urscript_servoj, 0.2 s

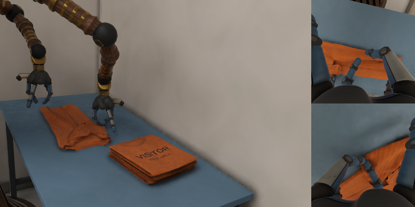R joints 70 63 -131 89 57 -54 -108, 513 -419 821, 0 0 -100, -85 52 0, 0, tips 0 -4 174, 146 0 157, 0 11 175, -146 0 158. L joints 5 68 -125 110 55 -68 53, 337 -108 945, 0 0 -100, -40 92 0, 24, tips 0 22 178, 146 0 157, 0 -22 179, -146 0 157. Torso joints 614. Base. Camera -888 -1378 1489, 87 39 -30, 43 -90 7
servoj([1.2240, 1.1082, -2.2816, 1.5567, 0.9914, -0.9383, -1.8885]) # right
rq_move(255) # right
set_thumb([0.000, -0.004, 0.174]) # right
set_index([0.146, 0.000, 0.157]) # right
set_middle([0.000, 0.011, 0.175]) # right
set_ring([-0.146, 0.000, 0.158]) # right
servoj([0.0786, 1.1893, -2.1777, 1.9249, 0.9550, -1.1922, 0.9247]) # left
rq_move(223) # left
set_thumb([0.000, 0.022, 0.178]) # left
set_index([0.146, 0.000, 0.157]) # left
set_middle([0.000, -0.022, 0.179]) # left
set_ring([-0.146, 0.000, 0.157]) # left
set_torso([0.614])
set_base([0.000, 0.000, 0.0000])

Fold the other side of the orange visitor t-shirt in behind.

servoj([1.2298, 1.1159, -2.2816, 1.5723, 0.9906, -0.9441, -1.8834]) # right
set_thumb([0.000, 0.007, 0.167]) # right
set_middle([0.000, -0.003, 0.167]) # right
set_base([0.000, 0.000, 0.0003])
